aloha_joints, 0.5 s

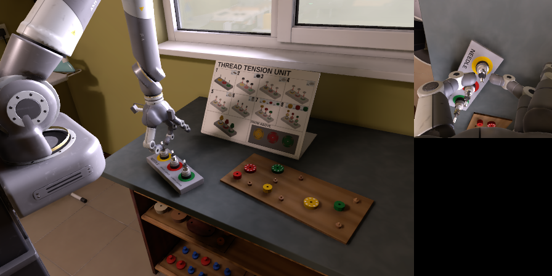R joints 2 40 26 128 -55 26 37, 440 147 828, 0 0 -100, 94 34 0, 24, tips 0 -25 158, 30 121 160, 0 23 160, -30 122 159. Torso joints 801. Camera -31 -678 1406, 54 66 -51, 74 -67 -9
[0.041, 0.700, 0.448, 2.227, -0.953, 0.446, 0.651, 0.16, 0.000, -0.025, 0.158, 0.030, 0.121, 0.160, 0.000, 0.023, 0.160, -0.030, 0.122, 0.159, 0.801]

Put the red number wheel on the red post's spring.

[0.311, 0.686, 0.555, 2.169, -0.931, 0.577, 0.227, 0.31, 0.000, -0.036, 0.158, 0.030, 0.124, 0.157, 0.000, 0.033, 0.160, -0.030, 0.125, 0.157, 0.800]
